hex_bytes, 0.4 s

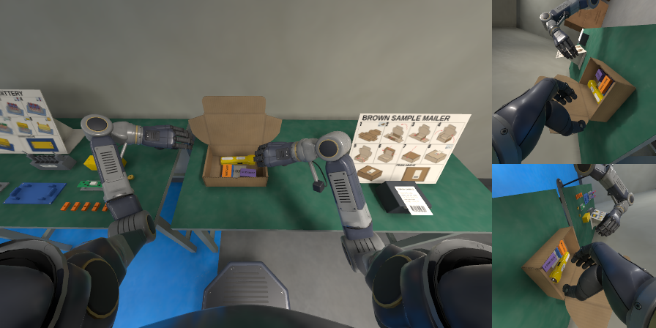R 85 472 369, -9 83 56, -99 -2 -13, 50, tips 15 14 124, 21 80 125, 4 80 125, -13 80 122, -27 82 109. L -241 454 426, 31 81 50, -95 27 17, 50, tips 15 -14 125, 21 -79 125, 4 -79 125, -12 -80 122, -27 -82 109. Base. Head 0 53. Camera 645, 0 80 60, 100 0 0

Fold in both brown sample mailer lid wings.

50E60D8E46296C458079F80080080080080080080080080080080080080080080066B7CB8898366E2B4E7B6800800800800800800800800800800800800800800800800800800800800
